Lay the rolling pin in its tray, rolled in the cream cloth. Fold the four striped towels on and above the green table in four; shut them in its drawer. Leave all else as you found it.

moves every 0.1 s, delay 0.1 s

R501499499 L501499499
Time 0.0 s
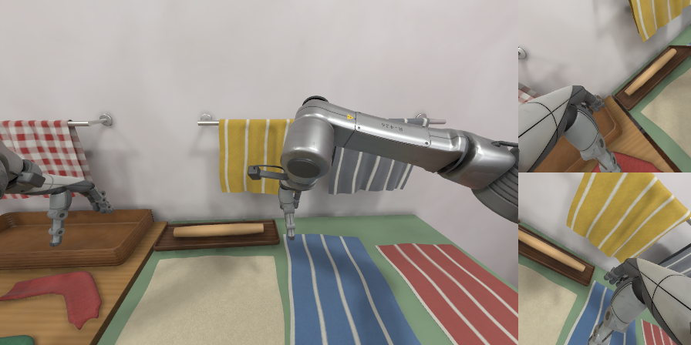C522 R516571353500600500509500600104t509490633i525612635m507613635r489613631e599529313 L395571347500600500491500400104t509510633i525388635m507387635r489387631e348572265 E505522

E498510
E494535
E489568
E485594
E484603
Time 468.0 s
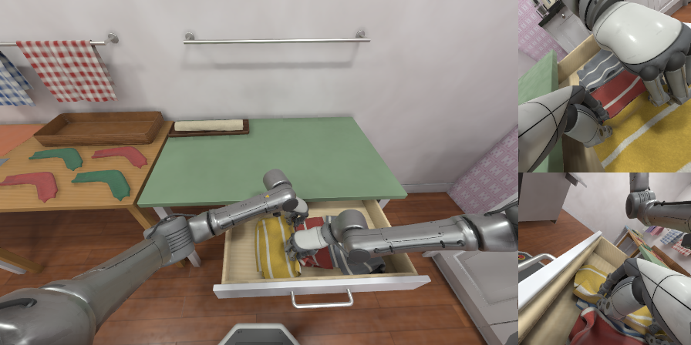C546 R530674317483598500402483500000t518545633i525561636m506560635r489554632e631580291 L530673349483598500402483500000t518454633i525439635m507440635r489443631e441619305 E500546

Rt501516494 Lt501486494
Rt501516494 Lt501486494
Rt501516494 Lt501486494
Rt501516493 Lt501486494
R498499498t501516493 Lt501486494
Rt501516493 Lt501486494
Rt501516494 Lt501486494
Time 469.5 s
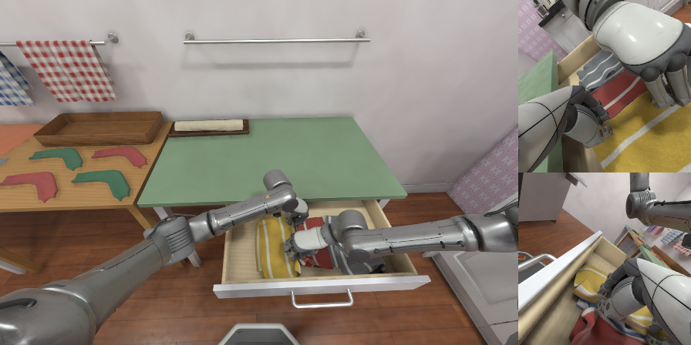C546 R530674317483599500401483500007t517541633i524563635m506565634r489565632e631580291 L530674349483598500402483500007t517459633i524436635m507435635r489434631e440619305 E500546

Rm500508501r500508500 Lr500493500
Rt499495500m500503500r500503499
Ri500501500 Lt500501500
hold
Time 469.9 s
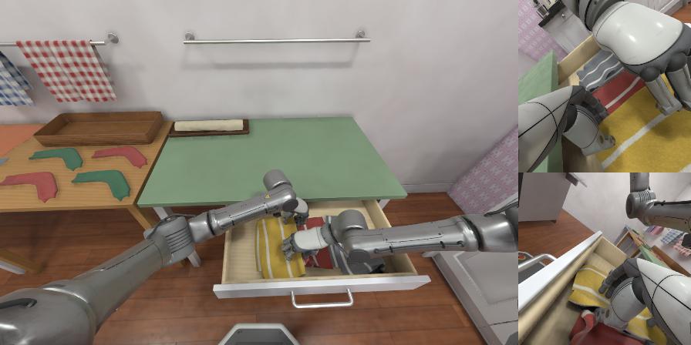C546 R530674317483599500401483500028t515529634i525573635m506573635r489573631e631580291 L530674349483598500402483500027t515471634i525428636m506427635r489427631e440619305 E500546

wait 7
R501497499 L501497500500500499500
R504494499500500499500 L503494500
R506489499500500498500 L506490500500500498500
R507486499500500497500 L507487499500500497500
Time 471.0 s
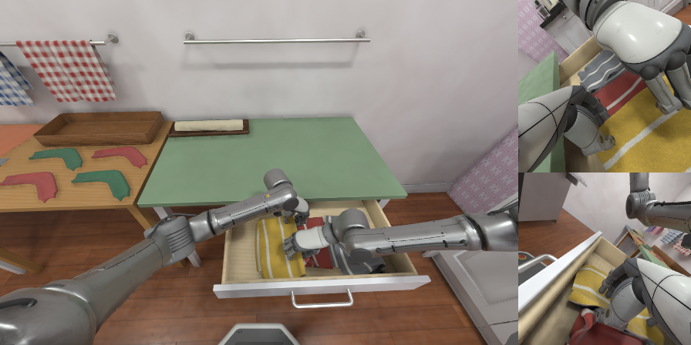C546 R532672317484599500401484500028t515529634i525573635m506573635r489573631e632578291 L532672349484599500401484500027t515471634i525428636m506427635r489427631e441619305 E500546

R506482499500500497500 L507482499500500496500
R505479498500501496500 L505479499500500496500
R503476497500500496500 L503477498500500496500
R502476497500500496500 L502476497500500496500
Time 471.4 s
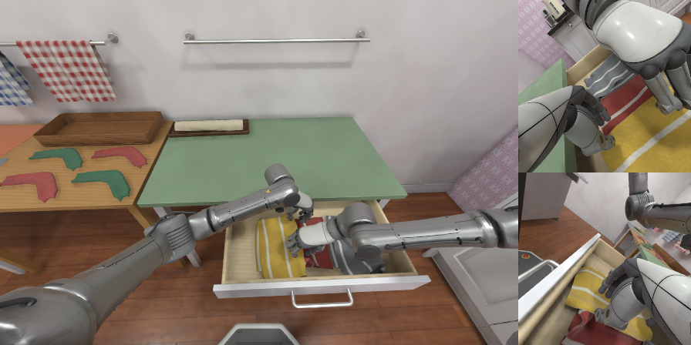C546 R535664316489599500401489500028t515529634i525573635m506573635r489573631e635573289 L534664349489599500401489500027t515471634i525428636m506427635r489427631e440618306 E500546

R501476497500500496500 L501475498500500496500
R500476497500500496500 L500475498500500497500
R498476498500500497500 L499476498500500497500
R498476498500500497500 L498476498500500497500e493492508
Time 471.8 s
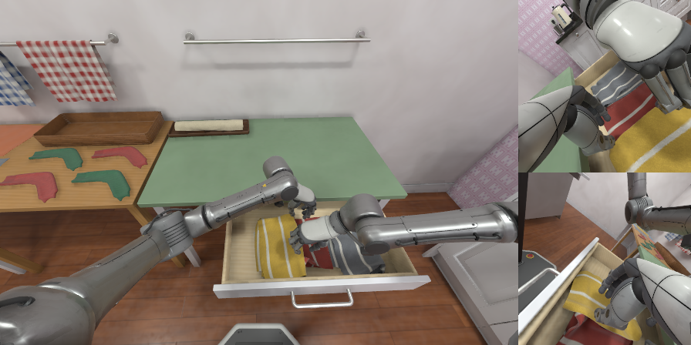C546 R535654316494600501400494500028t515529634i525573635m506573635r489573631e636567289 L535654349494600500400494500027t515471634i525428636m506427635r489427631e438617308 E500546

R497476497500500497500 L497476498499500497500e489487512
R496477498500500497500 L496477498499500497500e490487511
R496479498 L496478499500500497500
R496481498500500498500 L496481498500500498500
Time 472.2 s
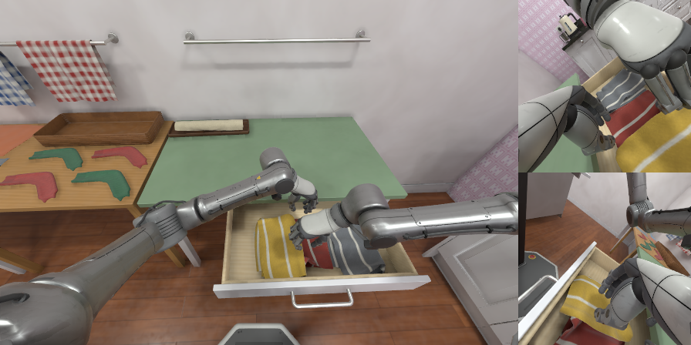C546 R535645315497600501400497500028t515529634i525573635m506573635r489573631e637562290 L534645348498600500400498500027t515471634i525428636m506427635r489427631e434613311 E500546

R496485498500500498500e497488507 L496485498500500499500
R496489498 L497489498500500499500
hold
hold
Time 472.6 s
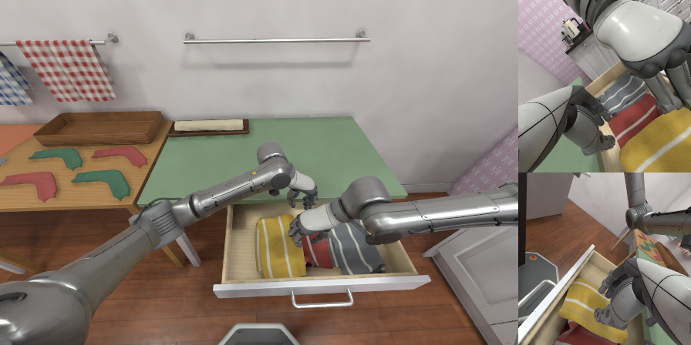C546 R534640315499600501400499500028t515529634i525573635m506573635r489573631e636558291 L533640348500600500400500500027t515471634i525428636m506427635r489427631e433611312 E500546

R499499499
hold
Lt500501500r500499500
R501498499500502500500 L496497500500498499500
R504497499501504502500r500501500 L494495500500496499500i500499500m500499500
R507495498501507503500t500504500i500497500m500499500 L490493500500494498500t500502500i500498500m500498500r500499500
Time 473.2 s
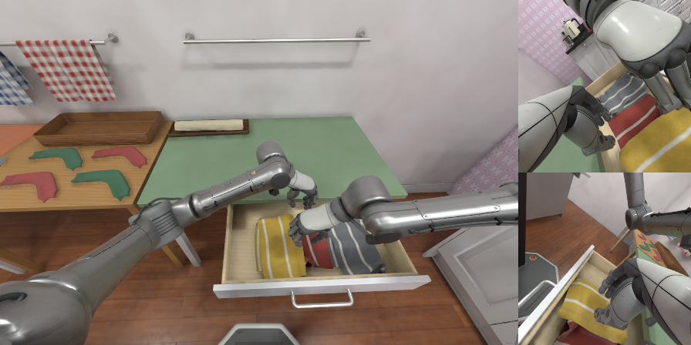C546 R534640315499600501400499502028t515529634i525573635m506573635r489573631e637558289 L533640348500600500400500499028t515471634i525428636m506427635r489426631e432612311 E500546

R510493497502509505500t500499500i500501500m500501500 L487492500501493498500t500501500i500499500m500499500
R512492498503512506500i500501500e515493474 L483490501501491497500t500503500i500498500m500498500r500497500
R514492498503514507500i500503500r500501500e513484476 L482488501501490497500t500501500i500499500m500499500r500499500
R514492496503514507500i500501500e513486474 L480489501501489497500t499503500i500497500m500497500r500497500
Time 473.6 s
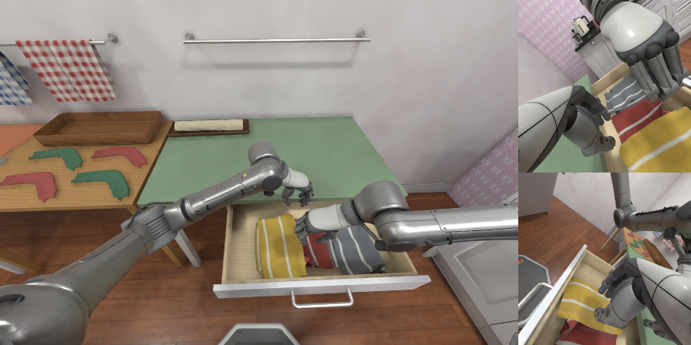C546 R538638315492600504402491516028t515528634i525573635m506573635r489574631e643555279 L528637349504600501401504488032t515473634i525426636m506425636r489425631e426615308 E500546

R513493495503513508500t500499500i500501500m500501500r500501500e514499467 L480490501501489497500t500501500i500499500m500499500r500499500
R512495495502513508500e513510464 L480490501500489497500t499504500i500496500m500496500r500496500
R511495495502514508500t500499500i500501500m500501500r500501500e513514461 L481489501500489497500t500501500i500499500m500499500r500499500
R511495495503514507500e511519458 L481490500501489497500t499503500i500497500m500497500r500497500
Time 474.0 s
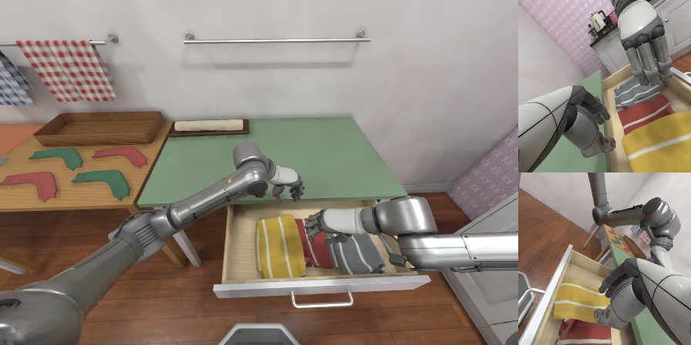C546 R544635314483598510408480534030t515528634i525574635m506574635r489575631e649557265 L520633350508600503404508472037t514476634i525422636m506422636r488422631e420618304 E500546

R510496495503514507500t500498500i500501500m500501500r500501500e509521458 L480491500501489497500t500501500i500500499m500500499r501500500
R509497495503514507500 L480491499501490497500t499504500i500496500m500496500r500497500
R508499495503514507500i500501500m500501500r500501500 L479492499501489497500t500501500i500499500m500499500r500499500
R507499495504514507500 L479492499501489498500t499503499i500496500m500496500r500496500
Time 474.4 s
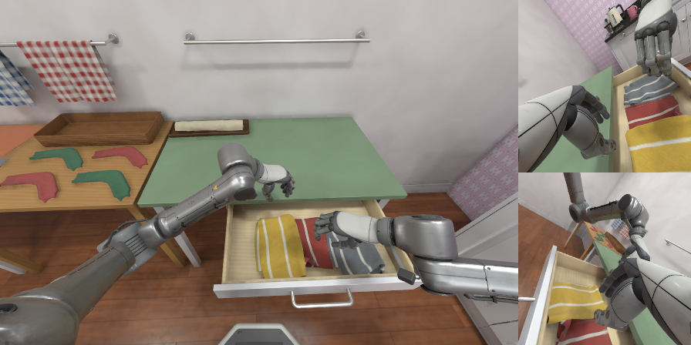C546 R548633312476595517419470550033t515526633i525575635m506575635r489576631e651565248 L512629350512599506410513458042t514479634i525420635m506420635r489420631e414621299 E500546

R507500494505515507500t500500501 L480493498502489498500t500501500i500499500m500499500r500499500
R506500493506515506500 L480493498502489498500t499504500i500496500m500496500r500496500
R505501493507514505500 L479494498502489498500t500502500i500499500m500499500r500499500
R504502492508514504500 L478494498503490498500t499504500i500496500m500496500r500496500
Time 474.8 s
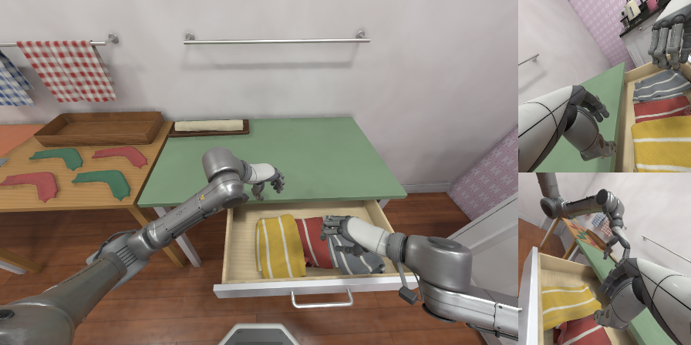C546 R550633311471591529433460563034t514526634i525576635m506576635r489576631e649580228 L504626350514598510419517445048t513481634i525417636m506417635r489417631e410625293 E500546

R505503492508514504500 L478494498503490498500t500501500i500499500m500499500r500499500
R505503490508514504500 L478494498502489498500t499504500i500496500m500496500r500496500
R504503489508514504500 L478494498502489498500t500501500i500499500m500499500r500499500
R503504488508514504500 L478495498503489498500t499504500i500496500m500496500r500496500
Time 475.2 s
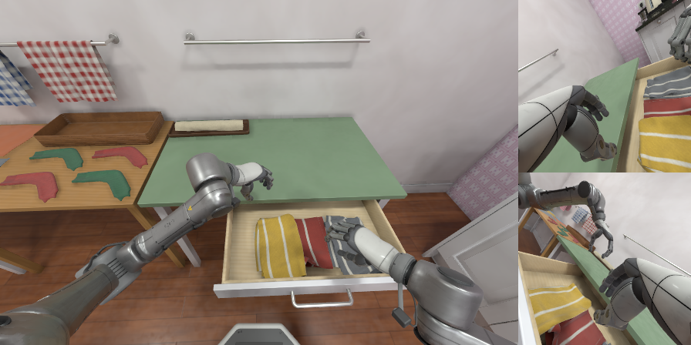C546 R553634308473586544449449569034t514526634i525576635m506576635r489576631e638596204 L496624350516598515428522434054t513484634i525414635m506414635r489413631e406628286 E500546

R502504488508514504500 L478495497503489498500t500501500i500499500m500499500r500499500
R502505487507514505500 L479495497503489498500t499504500i500496500m500496500r500496500
R501505486507514505500 L479496497502489498500t500501500i500499500m500499500r500499500
R501506485508514504500 L479496497502489497500t499504500i500496500m500496500r500495500
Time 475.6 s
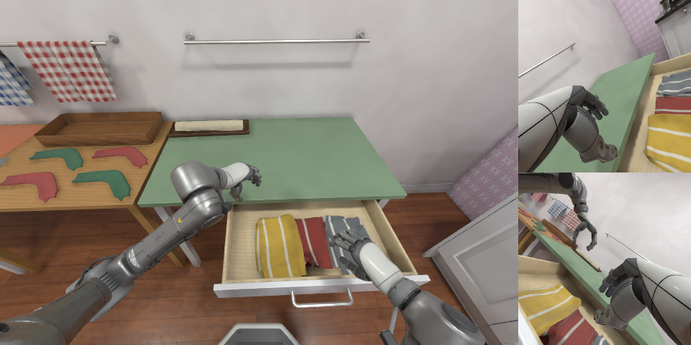C546 R554636304477579557467439572034t514526634i525576635m506576635r489576631e613610180 L487622350516596522440527424060t512487634i525411636m507411635r489410631e404631279 E500546

R500507484508514504500 L479496497503489498500t500501500i500499500m500499500r500498500
R499507482508513504500 L480497497503489498500t499505500i500495500m500496500r500496500
R498508480509511503500 L481497497503489499500t500502500i500498500m500498500r500499500
R498512474510509502500 L482497497503490499500t499505500i500495500m500495500r500496500
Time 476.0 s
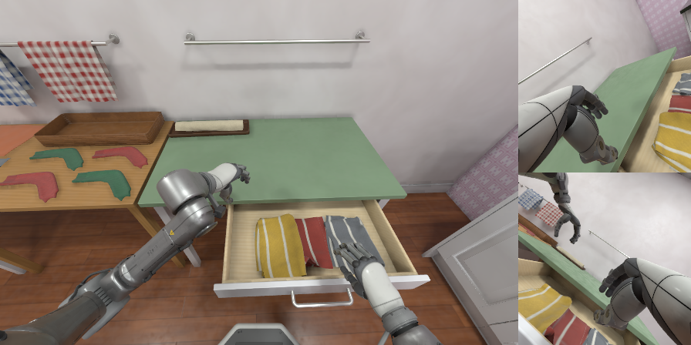C546 R555638298485571569484429569034t514526634i525576635m506576635r489576631e572614160 L479621349516595527454531417067t512491634i525407636m507408635r489407631e404634272 E500546

R497514470510508502500 L483497496503490499500t499506500i500494500m500494500r500494500
R498509478507505501500e444485490 L489498497502493500500
R499503491503502501500e496492494
Re525496494
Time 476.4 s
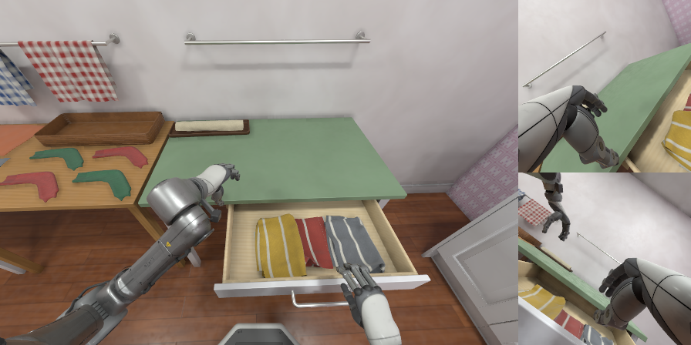C545 R555642289491562578490421561034t514526634i525576635m506576635r489576631e548608155 L474620349513594532464535413079t511497634i525401636m507402635r489401631e405636269 E500546

Re528497495
Re524496496
Re521496497
Re518496498
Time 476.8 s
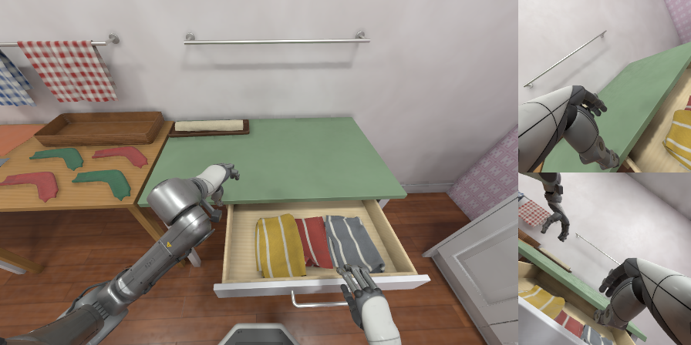C546 R554642289490562578491421561034t514526634i525576635m506576635r489576631e558607153 L474620349513594532464535413080t511497634i525401636m507401635r489401631e404636268 E500546

Re517497498
Re516497498
R499504492502502500500e510492495 L497499499501498500500t500501500i500498500m500498500r500498500
R497512478506505500500 L490498497503494499500
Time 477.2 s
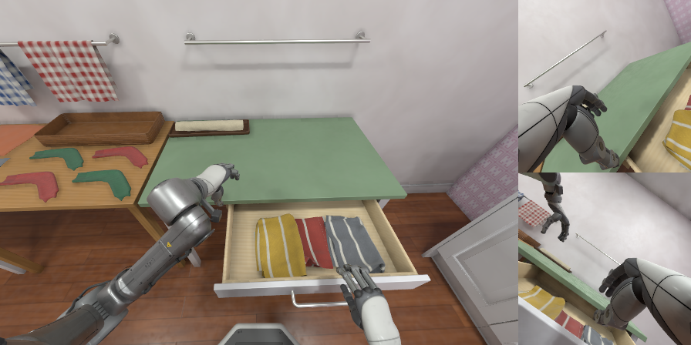C546 R554642289490561578491421561034t514526634i525576635m506576635r489576631e564605152 L474620349513594532464535413080t511497634i525401636m507401635r489401631e404636268 E500546

R495520467510506501500 L484498495503491499500t500503500i500497500m500497500r500497500
R494523467511506501500 L482498494503489499500
R493526472510505501500 L483497495504489499500t500503500i500497500m500497500r500497500
R492530478508502501500 L484498495504489500500
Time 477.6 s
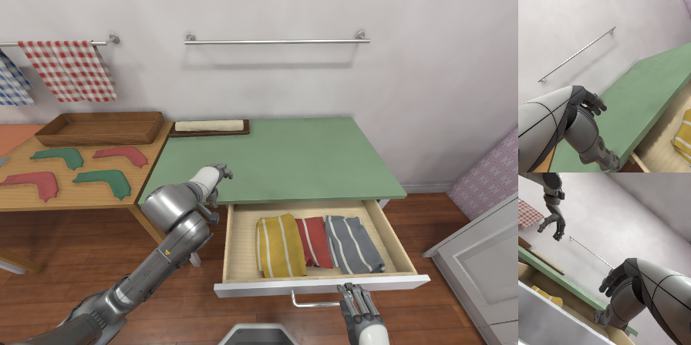C545 R553650278497551586497414551034t514526634i525576635m506576635r489576631e562601149 L467619348510592538476539411086t510500634i525398636m507398635r489398631e406639262 E500546

R491534483506500501500 L483499495504489500500t500503500i500497500m500497500r500497500
R491536487506499500500 L484499495503489500500
R493535492505500500500 L484499495503490499500t500503500i500498500m500497500r500497500
R495532498504500500500 L486499495503491499500
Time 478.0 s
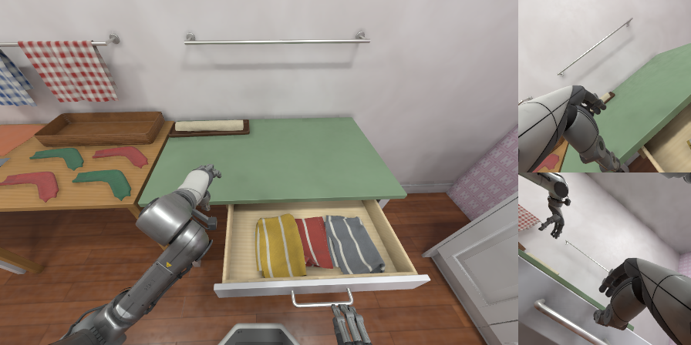C545 R549663271497542591498409542034t514526634i525576635m506576635r489576631e564608154 L460619346504590543490544411092t510503634i525394636m507395635r489394631e407641255 E500546

R497526503503500500500 L489500495503492500500i500499500m500498500r500498500
R499519505502499500500 L492499497502494500500
R500512505 L495500498501496500500
R500505503500500500500
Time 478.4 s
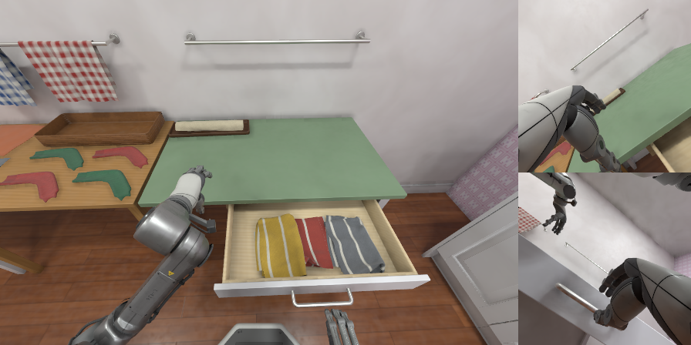C545 R548673272497538593498407538034t514526634i525576635m506576635r489576631e564615160 L455618345501588547500547412096t509505634i525393636m507393635r488392631e409643251 E500546

hold
R500500499500500500500 L500499500
R500500499
hold
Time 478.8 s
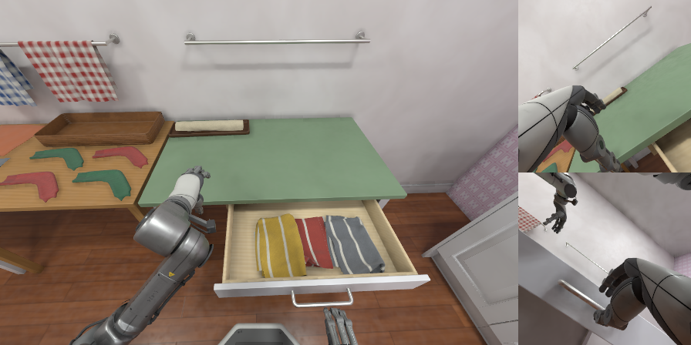C545 R548674272497538593498407538034t514526634i525576635m506576635r489576631e564615160 L455619344500588547500547412096t509505634i525393636m507393635r488392631e409643251 E500546

hold
hold
R501500500 L501500500
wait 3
R500500502
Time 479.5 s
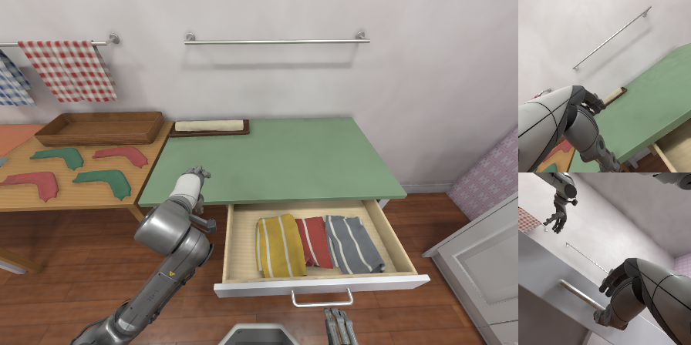C545 R548674272497538593498407538034t514526634i525576635m506576635r489576631e564615160 L455619345500588547500547412096t509505634i525393636m507393635r488392631e409643251 E500546

R500501504
R500502507
R500503509r500499500
R499504511500500501500e504508508
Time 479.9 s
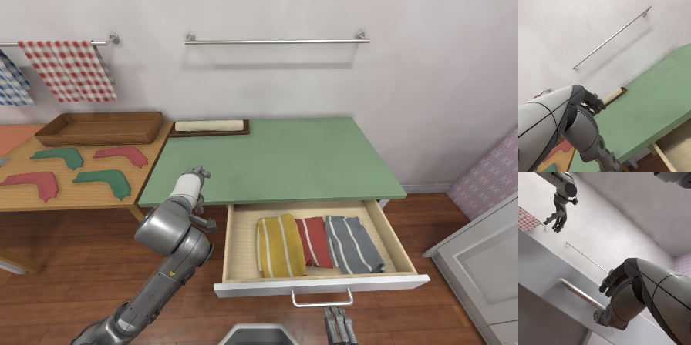C545 R548674274497538593498407538034t514526634i525576635m506576635r489576631e564617162 L455619345500588547500547412096t509505634i525393636m507393635r488392631e409643251 E500546

R499504512i500499500m500499500e506509509
R500504512e505508509
R500503511
R500502508
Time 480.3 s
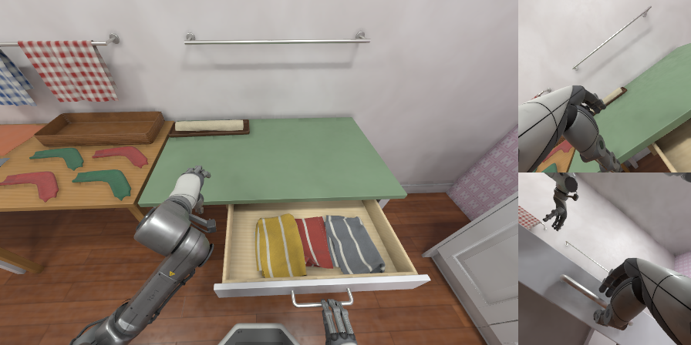C546 R548676279497537593499407537033t514526634i525575635m506575635r489576631e566620165 L455619345500588547500547412096t509505634i525393636m507393635r488392631e409643251 E500546

R499501505
R500501502
hold
hold
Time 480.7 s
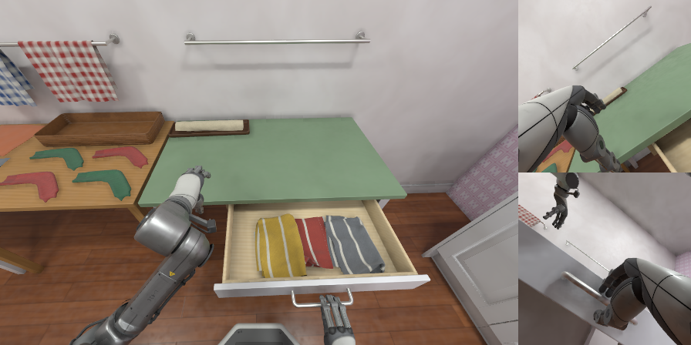C546 R548677281497538593499407538033t514526634i525575635m506575635r489576631e566621167 L455619345500588547500547412096t509505634i525393636m507393635r488392631e409643251 E500546

hold
Rt501504500i500497500m500497500r500497500
Rt501506500i500496500m500496500r500495500
Ri500496500m500496500r500495500
Rt501505500i500495500m500496500r500495500
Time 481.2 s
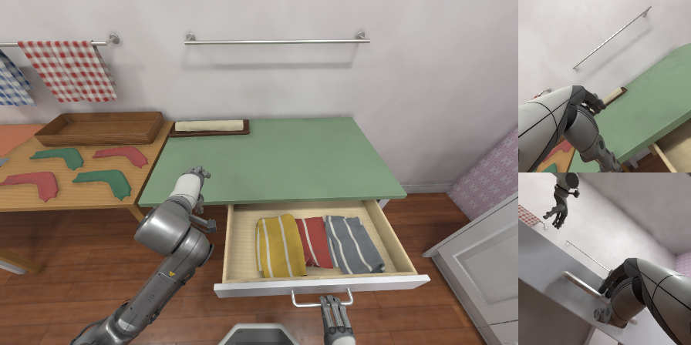C545 R548677281497538593499407538024t515531634i525571635m506571635r489571631e566621166 L455619345500588547500547412096t509505634i525393636m507393635r488392631e409643251 E500546

Rt501504500i500496500m500496500r500495500
Rt501504500i500495500m500496500r500495500
Rt501504500i500495500m500496500r500495500
Rt501504500i500495500m500496500r500495500
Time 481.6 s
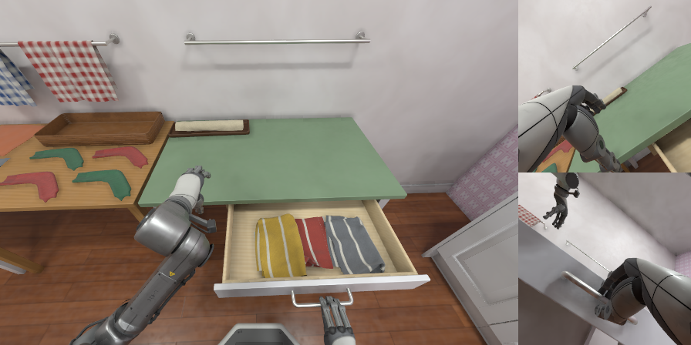C545 R548677281497538593499407538014t516536634i525565635m506566635r489566631e566621166 L455619345500588547500547412096t509505634i525393636m507393635r488392631e409643251 E500546

Rt501504500i500495500m500496500r499500500
Rt501504500i500499500m500495500r500501500
Rt501504500m501500500
Rm500501500
Rt501512496i499490497m500495498r500497499
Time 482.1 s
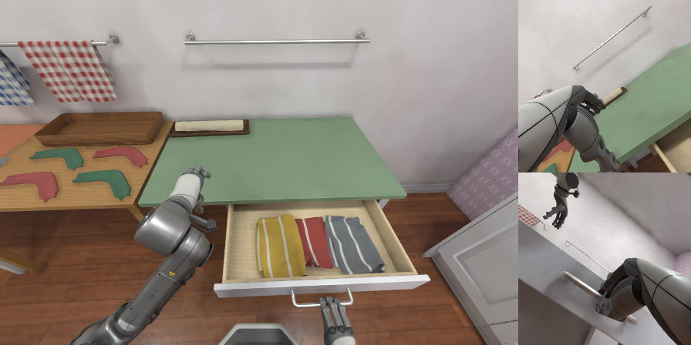C546 R548677281497538593499407538008t517540635i525564636m507565636r489566632e566621166 L455619345500588547500547412096t509505634i525393636m507393635r488392631e409643251 E500546

Rt503524489i497482493m499490495r500495498
Rt504533482i496477490m499487494r500494498
Rt504532483i497479491
R500499498t503532484
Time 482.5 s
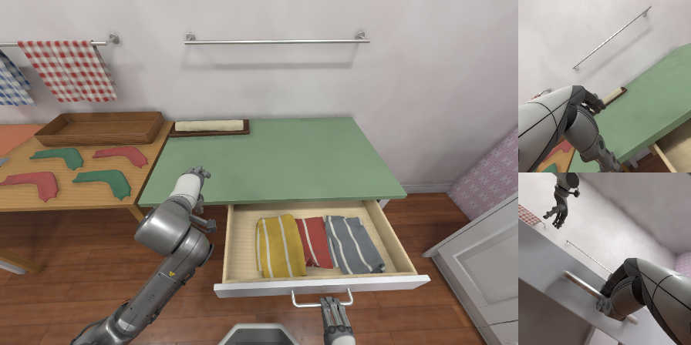C546 R548677282497538593498407538001t518544633i521561635m506562635r489564631e566622166 L455619344500588547500547412096t509505634i525393636m507393635r488392631e409643250 E500546

R500498497t503530485r500495498
Rt503530485i494482492r500495498
Rt503530484m500492496
Rt503530484
Rt503530485
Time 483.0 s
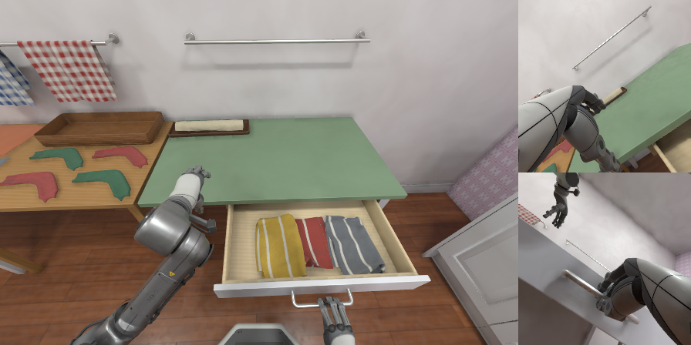C546 R548677282497538592499407538000t518544633i529559635m507560634r489563631e565622167 L455619344500588547500547412096t509505634i525393636m507393635r488392631e409643250 E500546

Rt503530485
R499497497t503530484i493483492r500496499
R499498500t504531484
R499497505t503530484 L500499499
R499497511t503530485
R499496517t503529485i497484493r500497499
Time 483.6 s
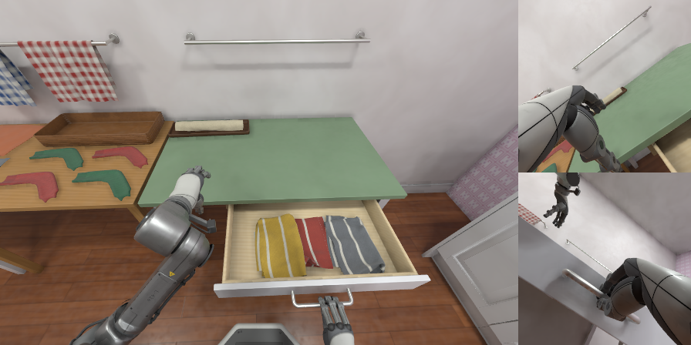C546 R548678284497538592499408538000t518546632i524556633m506555632r489560630e565623168 L455619345500588547500547412096t509505634i525393636m507393635r488392631e409643251 E500546

R499496522t503529485m500497499
R499496524t503529485
R500500500t503529485r500499500
Rt503530485
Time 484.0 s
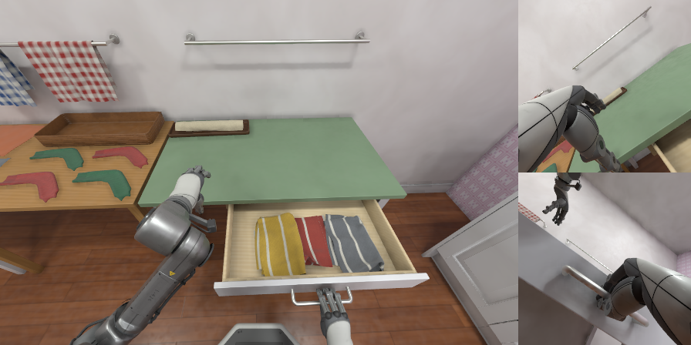C545 R547678291497537593499407537000t518546632i524554633m506554632r489559630e565626172 L455619345500588547500547412096t509505634i525393636m507393635r488392631e409643251 E500546

R500499492t503529485i497485493r500499500
Rt503528485m499496499r500499500
Rt503528485r500499500
Rt503528485
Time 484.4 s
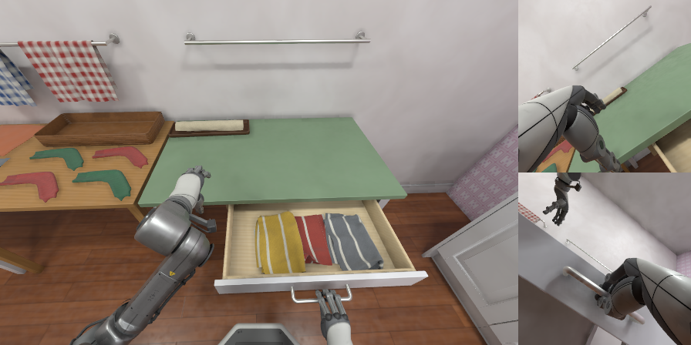C546 R548678288497537593499407537000t518549632i529553634m506554632r489557630e565625171 L455619345500588547500547412096t509505634i525393636m507393635r488392631e409643251 E500546

R500498501t503528485r500499500
R500497504t503528485m500497498e505501502
R499497508t503528486r500499500e510503505
R499497514t503528486r500499500e509506508
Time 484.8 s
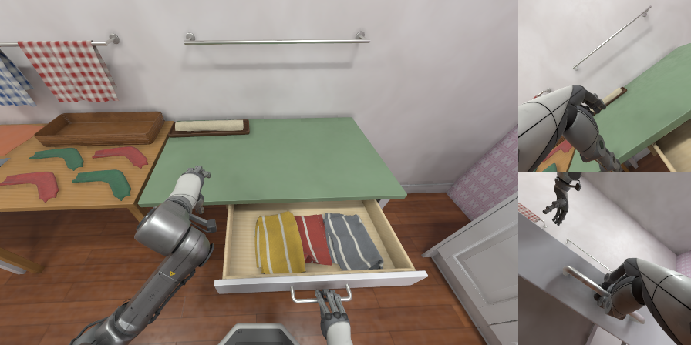C545 R548678289497537593499407537000t519549631i529553633m505552632r489556630e567626172 L455619345500588547500547412096t509505634i525393636m507393635r488392631e409643251 E500546

R499497520t503528486r500499500
R499497523t503528485i493488494m500497499r500499500e503509513
R499497526t503529485r500499500e507510516
R499497528t503529485r500499500e507510517
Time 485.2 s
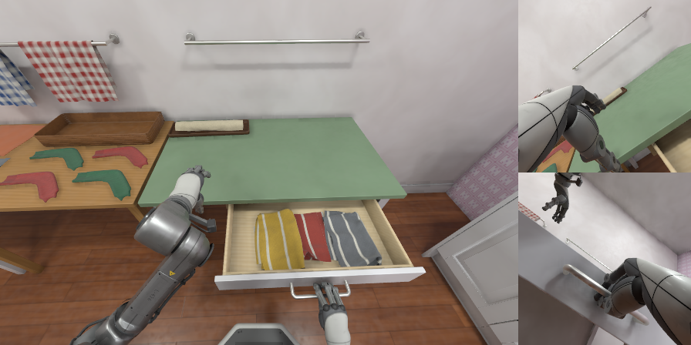C545 R547678296497537593499407537000t518549632i528553633m506552632r489555630e569629177 L455618345500588547500547412096t509505634i525393636m507393635r488392631e409643251 E500546

R499497528t503529485i494487494r500499500
R499497527t503529484r500499500
R499497526t503529484r500499500
R499497527t503529484m500496498r500499500
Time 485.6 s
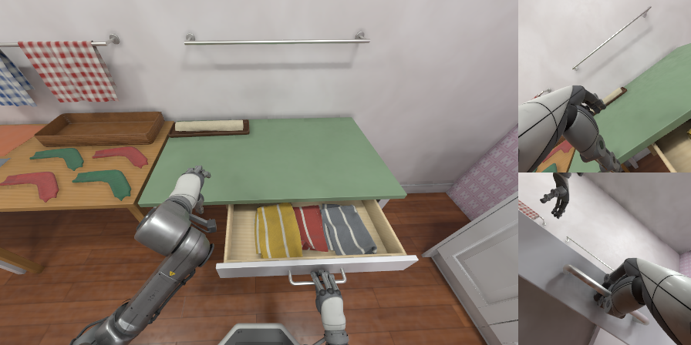C545 R547679305496537593499407537000t519549632i529552633m506552632r489554630e569633183 L455619345500588547500547412096t509505634i525393636m507393635r488392631e409643251 E500546

R499497527t503529485r500499500
R499497527t503529485r500499500
R499497527t503529484r500499500
R499497527t503529484r500499500
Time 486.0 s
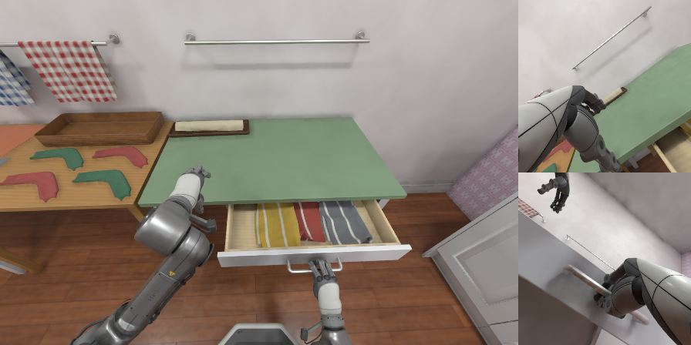C545 R547679315496537593499407537000t518549632i529552633m506552632r489553630e568637190 L455619345500588547500547412096t509505634i525393636m507393635r488392631e409643251 E500546

R499497527t503529484r500499500
R499497527t503529484r500499500
R499497527t503529485r500499500
R499497527t503529485r500499500
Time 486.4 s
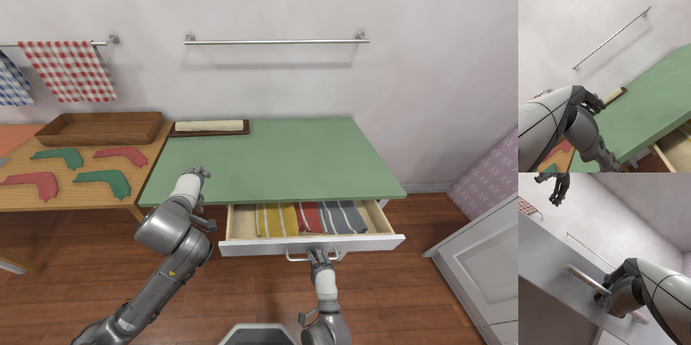C545 R546679324496537593499407537000t519549632i529552633m506552632r489552630e567640197 L455619345500588547500547412096t509505634i525393636m507393635r488392631e409643251 E500546

R499497526t503529484r500499500
R499497526t503529484r500499499
R499497526t503529484r500499499
R499497527t503529484
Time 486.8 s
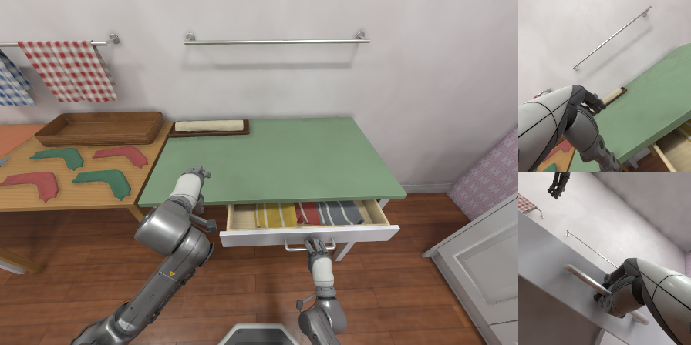C546 R546679333496537593499407537000t519550632i529552633m506552632r489550629e565643204 L455619345500588547500547412096t509505634i525393636m507393635r488392631e409643251 E500546

R499497527t503529485
R499497527t503529485
R499497526t503529485
R499497526t503529484
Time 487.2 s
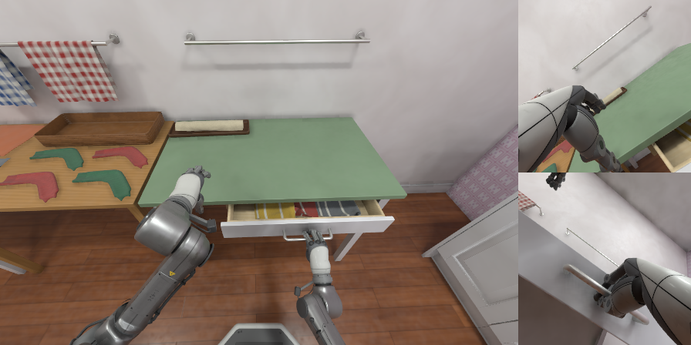C546 R546679343497537593499407537000t519550632i529552633m506552632r489550629e564646212 L455619345500588547500547412096t509505634i525393636m507393635r488392631e409643251 E500546

R499497527t503529484
R499496527t503529484
R499497525t503528484e498504521
R499497522t503528484e499503519
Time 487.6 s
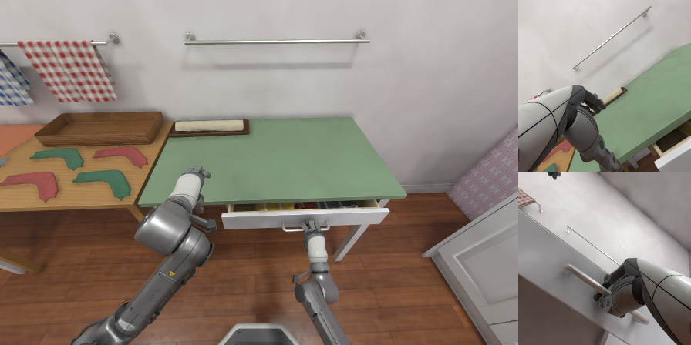C546 R545679352497537593499407537000t519550632i529552633m506552632r489550629e563647220 L455619345500588547500547412096t509505634i525393636m507393635r488392631e409643251 E500546

R500497519t503528485
R500496515t503528485
R500496510t503528485
R500496506t503528485
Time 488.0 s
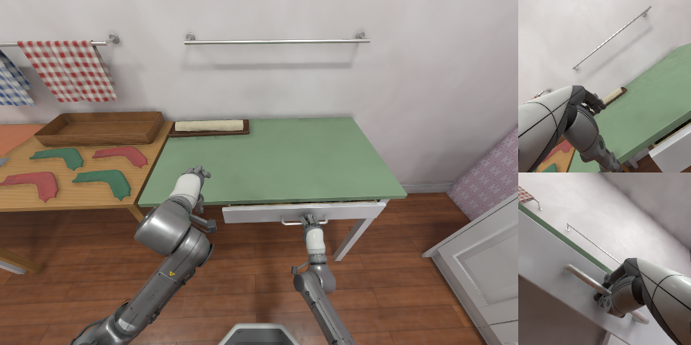C546 R545679358496537593499407537000t519550632i529552633m506551632r489550629e563648224 L455619344500588547500547412096t509505634i525393636m507393635r488392631e409643251 E500546

Rt503528485
Rt503528485
Rt503528485
R500497505t503528485
R500497507t503528485
R500497509t503528485
